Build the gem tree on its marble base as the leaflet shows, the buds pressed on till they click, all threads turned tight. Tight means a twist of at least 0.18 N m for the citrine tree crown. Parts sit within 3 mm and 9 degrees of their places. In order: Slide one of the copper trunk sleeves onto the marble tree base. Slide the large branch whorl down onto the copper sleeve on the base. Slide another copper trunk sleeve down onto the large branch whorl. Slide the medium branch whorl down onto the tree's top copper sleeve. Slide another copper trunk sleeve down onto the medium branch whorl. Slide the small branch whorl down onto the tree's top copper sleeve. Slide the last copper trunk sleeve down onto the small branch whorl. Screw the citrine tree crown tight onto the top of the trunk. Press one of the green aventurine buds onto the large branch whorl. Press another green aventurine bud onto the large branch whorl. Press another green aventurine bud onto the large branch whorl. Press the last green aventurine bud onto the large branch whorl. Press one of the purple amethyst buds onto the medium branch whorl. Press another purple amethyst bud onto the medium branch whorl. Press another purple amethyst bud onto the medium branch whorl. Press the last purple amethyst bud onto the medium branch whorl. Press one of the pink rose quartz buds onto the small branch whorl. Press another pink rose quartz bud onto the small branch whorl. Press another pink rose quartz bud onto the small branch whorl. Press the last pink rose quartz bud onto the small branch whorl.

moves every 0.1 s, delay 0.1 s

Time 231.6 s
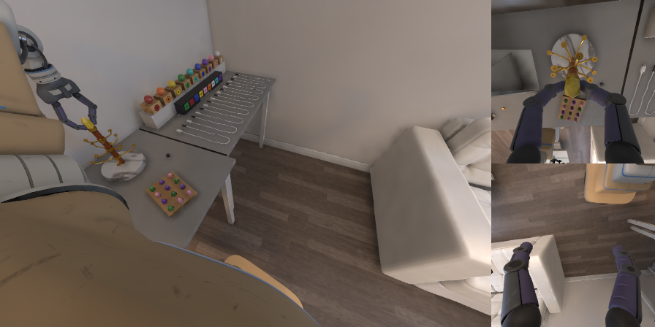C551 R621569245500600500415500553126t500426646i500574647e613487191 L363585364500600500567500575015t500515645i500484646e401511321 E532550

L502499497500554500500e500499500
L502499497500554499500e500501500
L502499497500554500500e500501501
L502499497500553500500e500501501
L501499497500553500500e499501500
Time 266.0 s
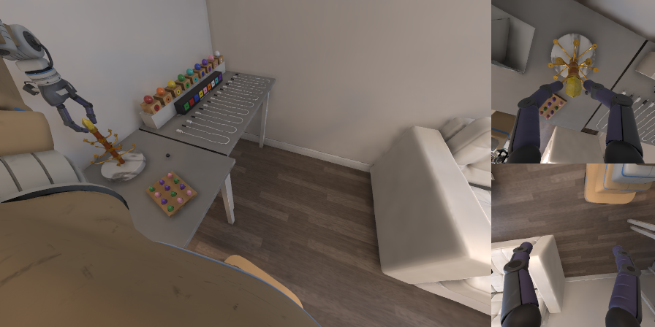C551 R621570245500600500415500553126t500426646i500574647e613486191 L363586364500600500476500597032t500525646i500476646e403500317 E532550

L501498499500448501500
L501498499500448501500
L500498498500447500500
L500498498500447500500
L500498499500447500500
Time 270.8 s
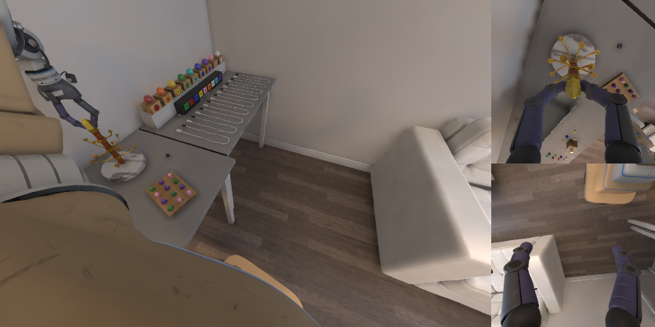C551 R621569245500600500415500553126t500426646i500574647e613486190 L363586364500600500599500516015t500516645i500485646e403507320 E532550

L502497498500522500500
L501497498501517500500
hold
hold
L501497498500501500500
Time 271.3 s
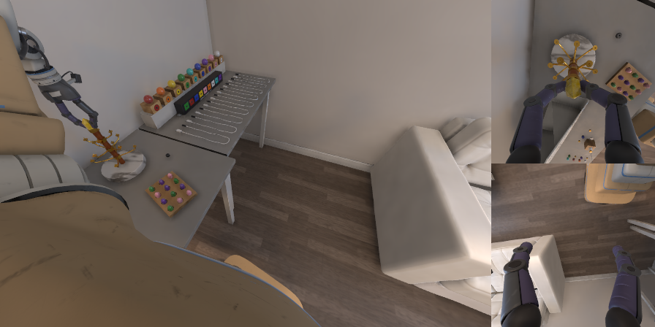C551 R621569245500600500415500553126t500426646i500574647e613486190 L363586364500600500600500495015t500516645i500485646e402508321 E532550

Lt500477489i500533482
Lt500492497i500513496
Lt500501500i500499500
L501498498t500503500i500497500
Lt500505500i500496500
Lt500507500i500493499
Lt500505500
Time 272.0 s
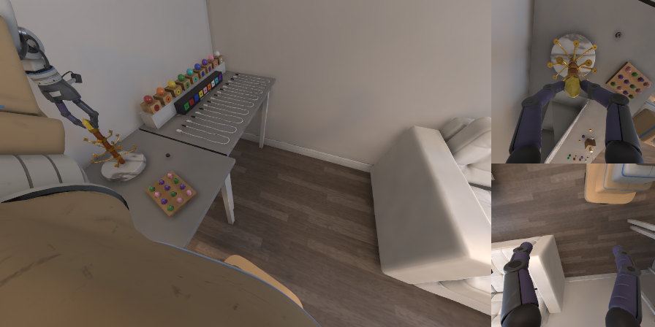C551 R621569245500600500415500553126t500426646i500574647e613486191 L364586364500600500600500495024t500521645i500480647e402509321 E532550

Li500496500
L500498498500503500500
L500498498500517500500
L500498498500531500500
L501498498500538500500e497506501
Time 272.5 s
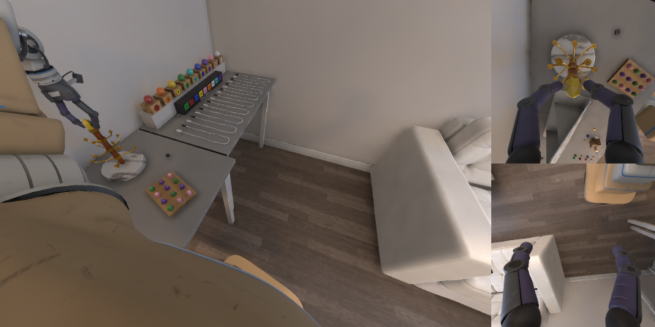C551 R621569245500600500415500553126t500426646i500574647e613486191 L363586364500600500597500477033t500525645i500475646e401510321 E532550

L501498498500540500500e500502501
L501498498500540500500e499501500
L501499498500537500500e499502500
L500499498500523500500
L500498498500508500500
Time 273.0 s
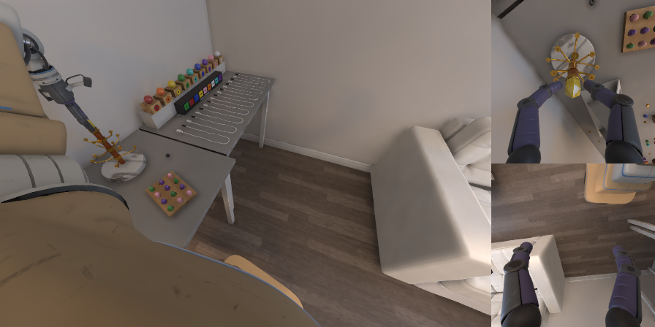C551 R621569245500600500415500553126t500426646i500574647e613486191 L363586364500600500558500419033t500525645i500475646e401511321 E532550

hold
hold
Lt500496500i500505500
hold
Lt500496501i500505500
Lt500496501i500505500
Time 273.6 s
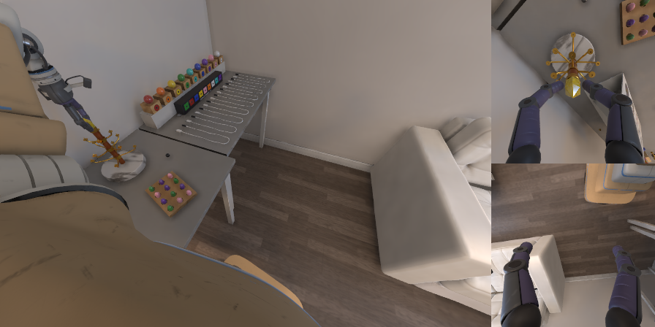C551 R621569245500600500415500553126t500426646i500574647e613486191 L363586364500600500557500418025t500521646i500480646e401511321 E532550

Lt500496500i500505500
Lt500495500i500505500
Lt500499500i500501500
Lt500488495i500517493
Lt500477488i500533482
Lt500469482i500543471
L501498499500496500500t500471483i500542472
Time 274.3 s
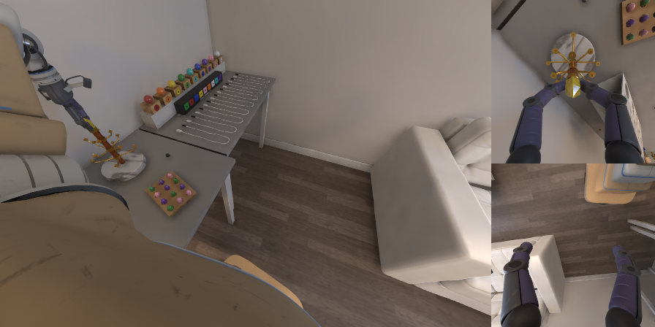C551 R621569245500600500415500553126t500426646i500574647e613486191 L363586364500600500557500418015t500516645i500484646e401511321 E532550

L501498499501478500500t500471484i500542473
L501497499501459500500
L501497499500450500500
L500498499500447500500
L500497499500447500500
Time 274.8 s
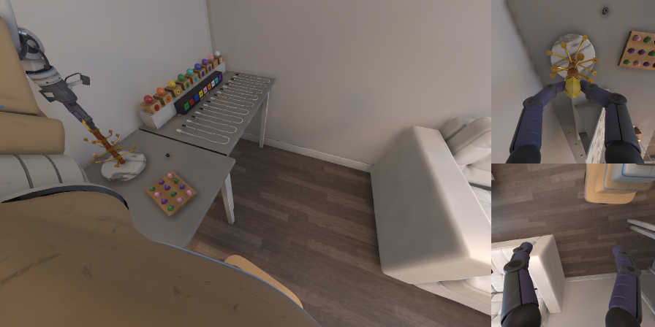C551 R621569245500600500415500553126t500426646i500574647e613486191 L364586364500600500594500465015t500516645i500484646e402507321 E532550

L500497499500446500500
L500498498500448501500
L501498498500447501500
L501498498500447501500
L500498498501448500500
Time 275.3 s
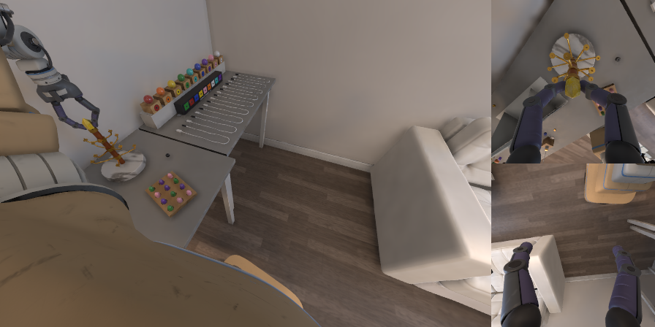C551 R621569245500600500415500553126t500426646i500574647e613486191 L363586364500600500580500560015t500515645i500484646e404502319 E532550

L500498498501448500500
L501498498500447500500
L501498498500447500500
L501498498500448500500
L501498498500449500500
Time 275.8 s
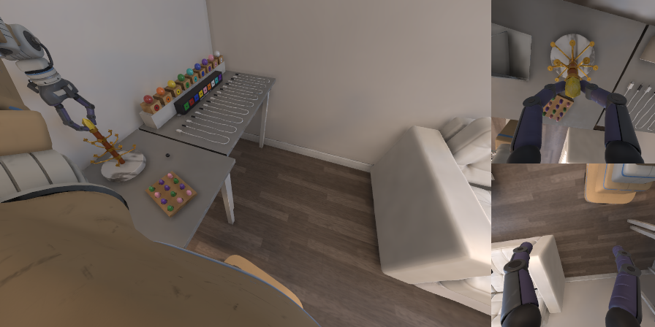C551 R621569245500600500415500553126t500426646i500574647e613486191 L363586364500600500484500599015t500516645i500484646e403499316 E532550

L501498498499448500500
L501498498499447500500
L501498498500447500500
L501498498500448500500
L501498498500448500500
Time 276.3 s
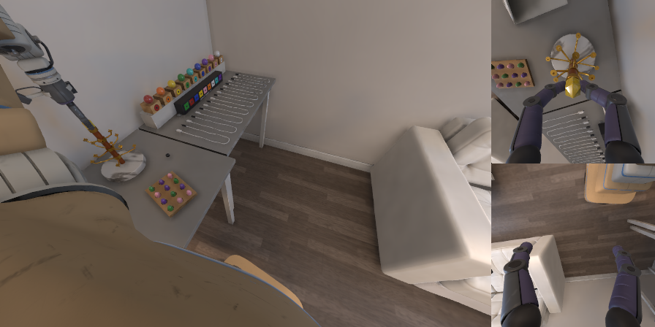C551 R621569245500600500415500553126t500426646i500574647e613486191 L363586364500600500409500542015t500516645i500484646e401499314 E532550

L501498498500447500500
L501498498500448500500
L501498499500447500500
L501498499500452500500e500502502
L501498499500469500500
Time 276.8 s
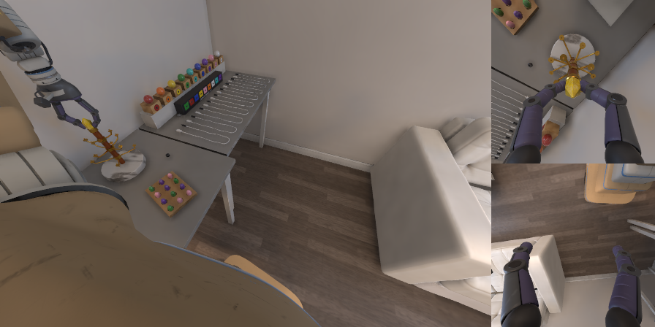C551 R621569245500600500415500553126t500426646i500574647e613486191 L364586364500600500410500456015t500516645i500484646e399500314 E532550

L501498499500489500500
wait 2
Lt500484493i500523489
Lt500499500i500501500
Lt500502500i500498500
Lt500504500i500496500
Lt500509500i500490500
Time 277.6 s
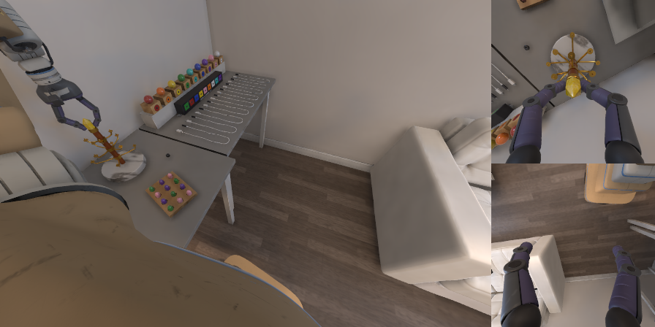C551 R621570245500600500415500553126t500426646i500574647e613487191 L364586364500600500420500441021t500519646i500482646e399500314 E532550

Lt500510500
Lt500507500
L500498498t500502500
hold
hold
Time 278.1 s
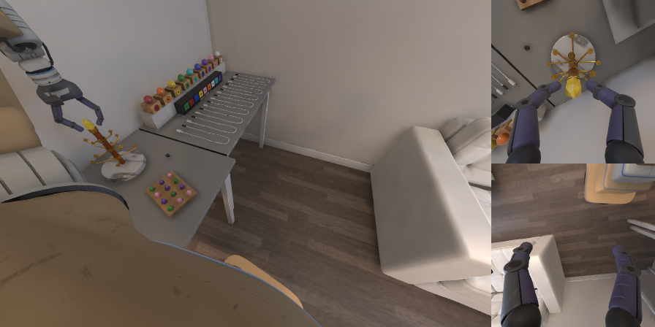C551 R621570245500600500415500553126t500426646i500574647e613486191 L364586364500600500419500441038t500528646i500473646e399500314 E532550

hold
Lt500493499i500510498
Lt500497500i500503500
Lt500490497i500514496
L500498498500497500500t500501501i500498501
L500498498500480500500
L501498499500462500500i500493503e501501501
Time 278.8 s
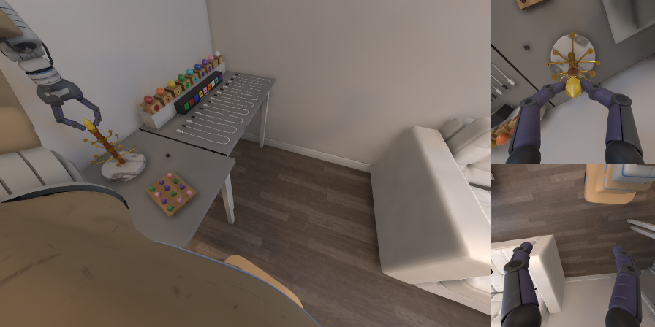C551 R621570245500600500415500553126t500426646i500574647e613486191 L363586364500600500427500432027t500523646i500479646e399501314 E532550

L501498499500453500500i500496501
L500498498500451500500t500501500i500499500e501500501
L500499498501452500500
L501498498500455500500
L501498499500473500500e502501502
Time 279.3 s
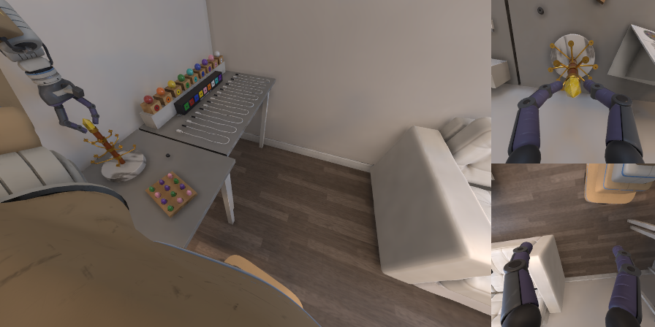C551 R621570245500600500415500553126t500426646i500574647e613486191 L364586364500600500498500400032t500525646i500476646e398501314 E532550

L500499499500489500500
hold
hold
Lt500495500i500505500
L501498498
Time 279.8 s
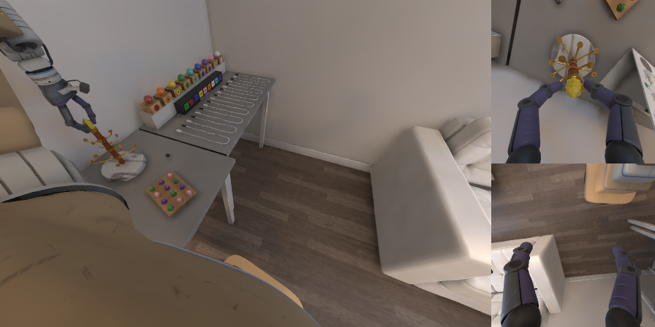C551 R621569245500600500415500553126t500426646i500574647e613486191 L363586364500600500515500401031t500524646i500477646e399501314 E532550

Lt500495500
Lt500495500i500505500
Lt500495500i500505500
Lt500495500
Lt500494497i500508497
Lt500482492i500525488
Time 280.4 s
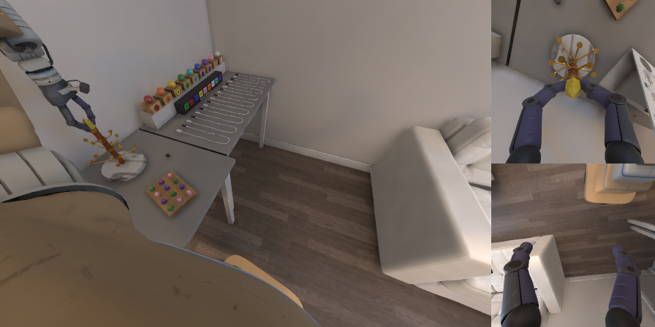C551 R621569245500600500415500553126t500426646i500574647e613486191 L364586364500600500515500401018t500517646i500483647e399501314 E532550

Lt500472484i500539476
Lt500470483i500542473
L500497499500504500500t500470482
L500497499500522500500t500470483
L500497499501541501500
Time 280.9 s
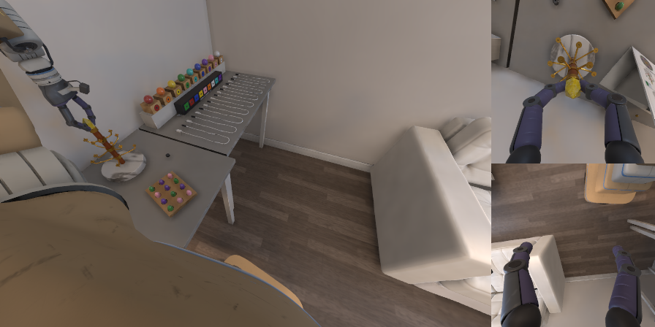C551 R621569245500600500415500553126t500426646i500574647e613486191 L364586364500600499493499400015t500516645i500484646e399501314 E532550

L500497499501551500500
L500497499500552500500
L500497499500553500500
L500497499500553500500
L501497499501552500500
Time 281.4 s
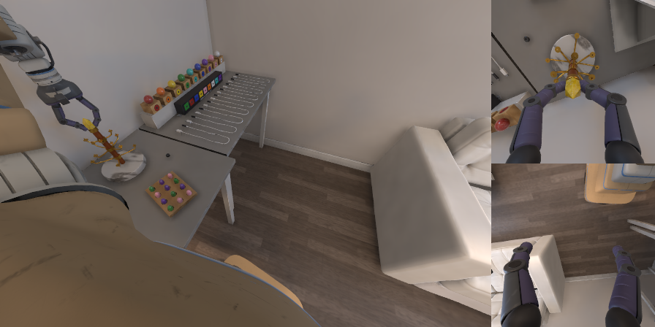C551 R621569245500600500415500553126t500426646i500574647e613486191 L363586364500600499413500450015t500516645i500484646e402499315 E532550

L501497499501552500500
L501497499500552500500
L501497499500553500500
L501497499500553500500
L501497499500553500500
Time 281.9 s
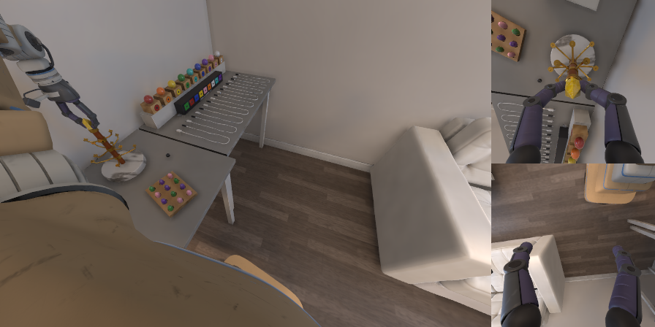C551 R621569245500600500415500553126t500426646i500574647e613486191 L363586364500600500407500536015t500516645i500484646e404501318 E532550

L501497499500552500500
L501497499501552500500
L501497499501553500500
L501497498500553500500
L501497498500552500500
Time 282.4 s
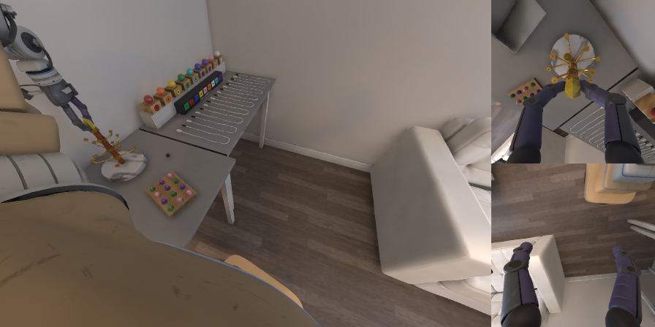C551 R621569245500600500415500553126t500426646i500574647e613486191 L363586364499600500489500599015t500516645i500484646e404505320 E532550

L501497498500551499500
L501497498500551499500
L501497498500552500500
L501497498500553500500
L501497498500549500500e496505500
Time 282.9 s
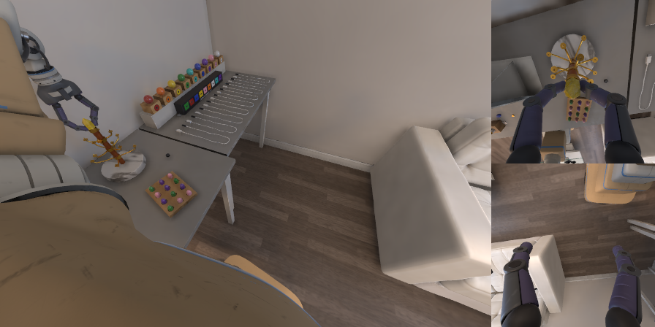C551 R621569245500600500415500553126t500426646i500574647e613486191 L363586364500600500569500572015t500515645i500484646e401511321 E532550

L501497498500531500500
hold
hold
hold
hold
L501496497
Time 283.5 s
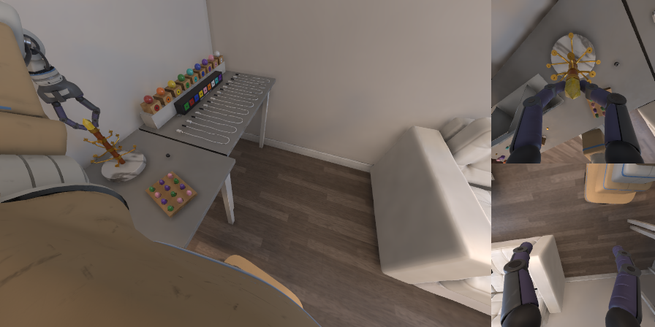C551 R621570245500600500415500553126t500426646i500574647e613487191 L364587364500600500585500552015t500516645i500484646e401511321 E532550

hold
L501495497
hold
hold
L501495497500522500500e499500499
L501496497500539500500e498501499
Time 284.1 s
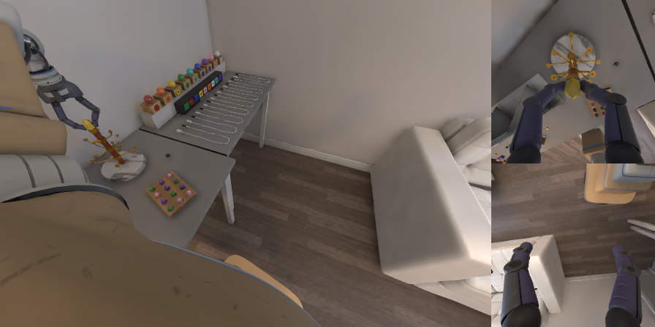C551 R621569245500600500415500553126t500426646i500574647e613487190 L364586364500600499591500541015t500516645i500484646e402511321 E532550

L501496497501529500500e499501500
L501495497501511500500e500500500
L501495497500503500500e499500499
hold
hold
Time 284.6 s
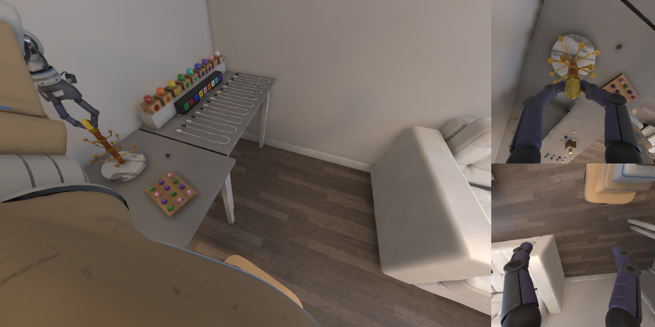C551 R621569245500600500415500553126t500426646i500574647e613486190 L364586364500600500598500518015t500516645i500484646e402510321 E532550

L501496497500513500500e499500499
L501496497500523500500e498501499
L501495497500518500500
hold
hold
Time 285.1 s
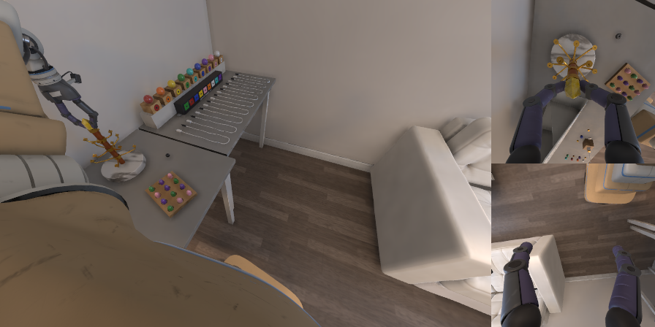C551 R621569245500600500415500553126t500426646i500574647e613486190 L364586364500600500600500497015t500516645i500484646e401510321 E532550

hold
L501496498500513500500e500500500
L501496498500523500500
L501496498501517500500
hold
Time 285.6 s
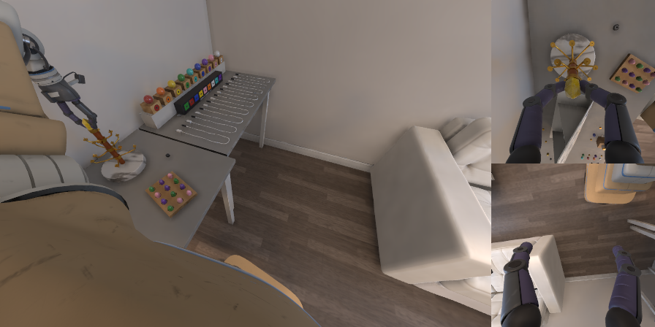C551 R621569245500600500415500553126t500426646i500574647e613487190 L364586364500600500597500476015t500516645i500484646e401511321 E532550

L501496498500502500500
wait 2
Lt500477489i500533482
Lt500492497i500512496
Lt500501500i500499500
Lt500503500i500497500
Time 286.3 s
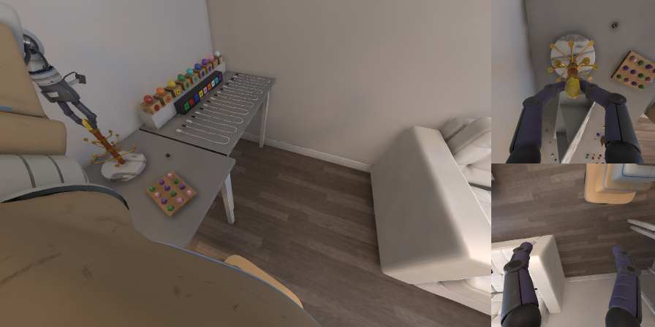C551 R621569245500600500415500553126t500426646i500574647e613487191 L364586364500600500597500476018t500517646i500482647e401511321 E532550

Lt500505500i500496500
Lt500507500i500494500
hold
L500498498i500497500
L500498498500503500500
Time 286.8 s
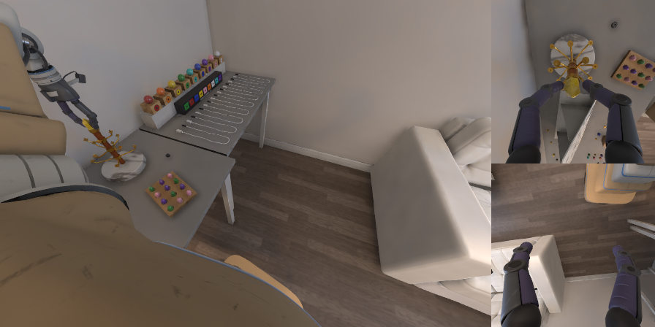C551 R621570245500600500415500553126t500426646i500574647e613486191 L364586364500600500597500475032t500525646i500476647e400511321 E532550

L500498498500517500500e502500501
L500498498500531500500e502499501
L501498498500538500500e501500501
L501499498500539500500e501501501
L501498498500539500500e501502501
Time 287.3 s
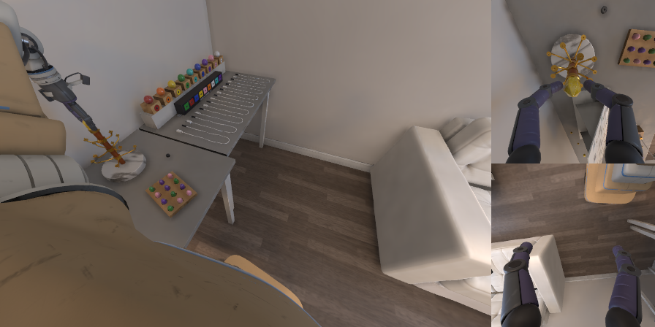C551 R621570245500600500415500553126t500426646i500574647e613487191 L364586364500600500570500428033t500525646i500476647e401511321 E532550

L501498498500537500500e500501500
L500498498500523500500
hold
L500498499500501500500
hold
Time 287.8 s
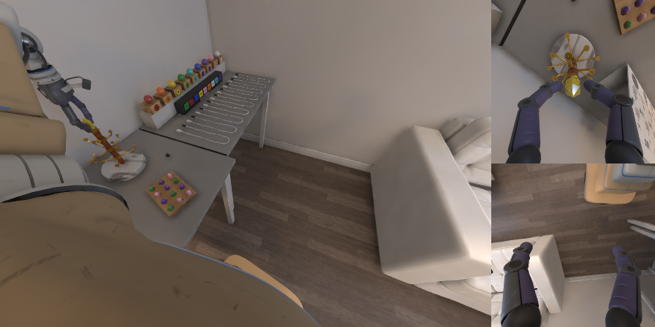C551 R621569245500600500415500553126t500426646i500574647e613486191 L363585364500600500541500409033t500525646i500476647e400511321 E532550

hold
L501498498
hold
Lt500495500i500505500
hold
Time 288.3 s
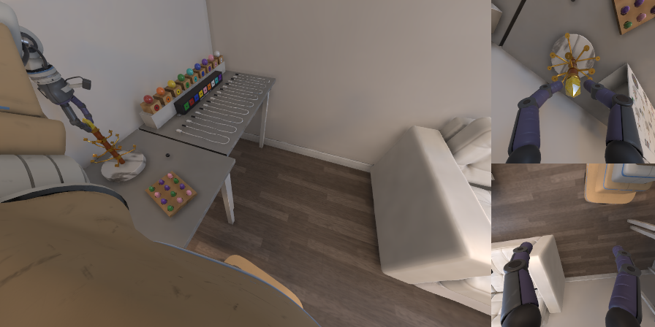C551 R621569245500600500415500553126t500426646i500574647e613486191 L364585364500600499541500409031t500524646i500476647e400511321 E532550

Lt500495500i500505500
Lt500495500i500505500
Lt500495500i500505500
Lt500495500i500505500
Lt500495498i500509497
Lt500483492i500526487
Lt500473485i500540475
